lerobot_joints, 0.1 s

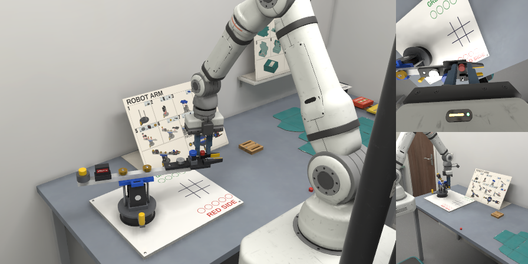R joints 1 27 117 0 34 22, 528 -9 209, 2 0 -100, -39 -92 0, 24. Torso joints 582. Base. Camera -296 705 827, 68 -57 -45, -63 -77 2
{"j1.pos": 1.0, "j2.pos": 27.3, "j3.pos": 117.1, "j4.pos": -0.3, "j5.pos": 34.5, "j6.pos": 22.1, "grip.pos": 22, "t1.pos": 582.2, "forward.pos": 0.0, "left.pos": 0.0, "turn_left.pos": 0.0}

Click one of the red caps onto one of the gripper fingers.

{"j1.pos": 1.0, "j2.pos": 27.2, "j3.pos": 117.0, "j4.pos": -0.4, "j5.pos": 34.6, "j6.pos": 22.2, "grip.pos": 25, "t1.pos": 582.2, "forward.pos": -0.1, "left.pos": 0.0, "turn_left.pos": 0.0}
